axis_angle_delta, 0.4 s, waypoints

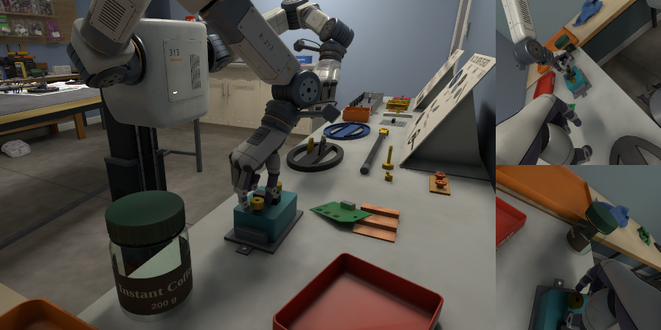R 470 -246 79, 0 0 -100, -42 -91 0, 21, tips 15 21 125, 15 71 125, 7 43 74, -10 40 66, -21 39 60. L 463 124 180, 0 0 -100, 0 100 0, 20, tips 15 -22 124, 15 -71 126, 6 -44 74, -10 -40 66, -22 -39 60. Camera 708 -724 354, -44 82 -35, 88 47 -1

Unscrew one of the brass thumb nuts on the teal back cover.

right position: 0.0 0.1 0.0; rotation: -0.59 0.10 0.80 0.1; gripper: 0.0; thumb: 0.0 0.9 0.0; index: 0.0 -0.9 0.0; middle: 0.0 0.0 0.0; ring: 0.0 0.0 0.0; little: 0.0 0.0 0.0
left position: 0.0 0.1 0.0; gripper: 2.0; thumb: 0.0 0.0 0.0; index: -0.1 0.0 0.0; middle: 0.0 0.0 0.0; ring: 0.0 0.0 0.0; little: 0.1 0.0 0.0
